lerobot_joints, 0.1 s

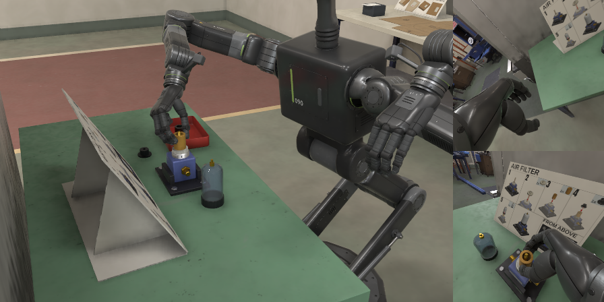R joints 121 50 -106 117 -100 44 -105, 499 -71 126, -9 47 -88, 98 18 0, 28, tips 15 24 124, 24 67 125, 7 67 126, -10 43 56, -22 42 51. L joints 18 81 44 115 89 -108 19, 350 458 242, 0 0 -100, -100 0 0, 52, tips 15 -13 124, 21 -80 125, 4 -80 125, -12 -81 122, -28 -83 109. Torso joints 184. Base. Camera 1033 918 652, -51 -73 -45, -82 57 0
{"right_j1.pos": 121.0, "right_j2.pos": 49.6, "right_j3.pos": -105.7, "right_j4.pos": 116.8, "right_j5.pos": -99.6, "right_j6.pos": 43.7, "right_j7.pos": -105.4, "right_grip.pos": 29, "right_thumb_x.pos": 15.3, "right_thumb_y.pos": 23.9, "right_thumb_z.pos": 124.4, "right_index_x.pos": 23.6, "right_index_y.pos": 66.6, "right_index_z.pos": 125.3, "right_middle_x.pos": 6.7, "right_middle_y.pos": 67.3, "right_middle_z.pos": 125.7, "right_ring_x.pos": -9.6, "right_ring_y.pos": 42.6, "right_ring_z.pos": 55.9, "right_little_x.pos": -21.8, "right_little_y.pos": 41.7, "right_little_z.pos": 50.9, "left_j1.pos": 18.3, "left_j2.pos": 80.6, "left_j3.pos": 43.7, "left_j4.pos": 115.2, "left_j5.pos": 89.0, "left_j6.pos": -107.5, "left_j7.pos": 19.5, "left_grip.pos": 54, "left_thumb_x.pos": 14.9, "left_thumb_y.pos": -13.4, "left_thumb_z.pos": 124.2, "left_index_x.pos": 21.0, "left_index_y.pos": -80.3, "left_index_z.pos": 125.4, "left_middle_x.pos": 4.1, "left_middle_y.pos": -80.2, "left_middle_z.pos": 125.2, "left_ring_x.pos": -12.4, "left_ring_y.pos": -81.2, "left_ring_z.pos": 121.6, "left_little_x.pos": -27.5, "left_little_y.pos": -83.0, "left_little_z.pos": 109.3, "t1.pos": 183.7, "forward.pos": 0.0, "left.pos": 0.0, "turn_left.pos": 0.0}

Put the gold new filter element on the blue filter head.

{"right_j1.pos": 121.1, "right_j2.pos": 49.5, "right_j3.pos": -105.6, "right_j4.pos": 116.8, "right_j5.pos": -99.5, "right_j6.pos": 43.8, "right_j7.pos": -105.5, "right_grip.pos": 34, "right_thumb_x.pos": 15.3, "right_thumb_y.pos": 20.8, "right_thumb_z.pos": 124.4, "right_index_x.pos": 23.8, "right_index_y.pos": 69.5, "right_index_z.pos": 125.4, "right_middle_x.pos": 6.7, "right_middle_y.pos": 70.2, "right_middle_z.pos": 125.6, "right_ring_x.pos": -9.7, "right_ring_y.pos": 42.8, "right_ring_z.pos": 55.8, "right_little_x.pos": -21.5, "right_little_y.pos": 41.7, "right_little_z.pos": 50.9, "left_j1.pos": 18.3, "left_j2.pos": 80.6, "left_j3.pos": 43.8, "left_j4.pos": 115.1, "left_j5.pos": 88.9, "left_j6.pos": -107.6, "left_j7.pos": 19.4, "left_grip.pos": 54, "left_thumb_x.pos": 15.4, "left_thumb_y.pos": -13.0, "left_thumb_z.pos": 124.2, "left_index_x.pos": 20.9, "left_index_y.pos": -80.5, "left_index_z.pos": 125.4, "left_middle_x.pos": 4.1, "left_middle_y.pos": -79.8, "left_middle_z.pos": 125.4, "left_ring_x.pos": -12.4, "left_ring_y.pos": -80.4, "left_ring_z.pos": 121.6, "left_little_x.pos": -27.6, "left_little_y.pos": -83.0, "left_little_z.pos": 109.3, "t1.pos": 183.7, "forward.pos": 0.0, "left.pos": 0.0, "turn_left.pos": 0.0}
